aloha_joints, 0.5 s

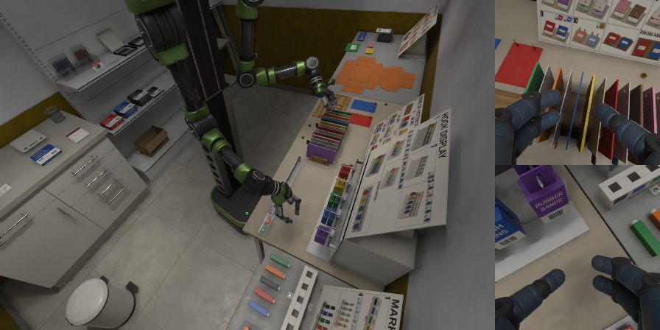R joints 10 4 81 50 -60 64, 611 -237 138, 55 -7 -83, -21 -98 -6, 27, tips 0 -21 144, 12 23 146, -12 23 146. L joints 46 -17 112 53 -84 48, 430 399 215, 60 22 -77, 34 -94 0, 36, tips 0 27 145, 12 -26 147, -12 -26 147. Torso joints 839. Base. Camera 825 -608 996, -49 41 -77, 74 66 -12
[0.802, -0.293, 1.960, 0.924, -1.469, 0.845, 0.28, 0.000, 0.027, 0.145, 0.012, -0.026, 0.147, -0.012, -0.026, 0.147, 0.178, 0.061, 1.416, 0.879, -1.046, 1.115, 0.22, 0.000, -0.021, 0.144, 0.012, 0.023, 0.146, -0.012, 0.023, 0.146, 0.839, 0.000, 0.000, 0.000]

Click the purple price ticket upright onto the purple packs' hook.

[0.802, -0.293, 1.960, 0.924, -1.469, 0.845, 0.29, 0.000, 0.027, 0.145, 0.012, -0.026, 0.147, -0.012, -0.026, 0.147, 0.108, 0.015, 1.467, 0.703, -0.911, 1.561, 0.25, 0.000, -0.025, 0.145, 0.012, 0.024, 0.146, -0.012, 0.024, 0.146, 0.839, 0.000, 0.000, 0.000]
